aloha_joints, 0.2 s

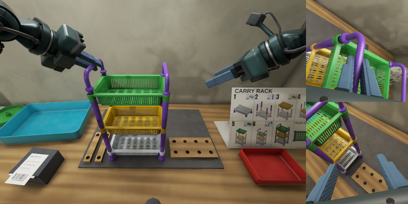R joints 75 61 -43 115 -85 77 4, 470 -187 1180, 47 56 -69, 77 -64 0, 66. L joints 76 53 -41 112 -100 79 67, 517 183 1204, 62 -47 -63, 0 -80 60, 12. Torso joints 408. Base. Head 0 36. Camera 117 0 1352, 81 0 -59, 0 -100 0
[1.320, 0.920, -0.712, 1.952, -1.737, 1.386, 1.162, 0.11, 1.305, 1.059, -0.748, 2.015, -1.478, 1.344, 0.064, 0.60, 0.408, 0.000, 0.000, 0.000, 0.000, 0.631]

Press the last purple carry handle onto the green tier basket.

[1.305, 0.925, -0.713, 1.960, -1.743, 1.375, 1.161, 0.00, 1.305, 1.059, -0.748, 2.015, -1.478, 1.343, 0.063, 0.60, 0.408, 0.000, 0.000, 0.000, 0.001, 0.631]
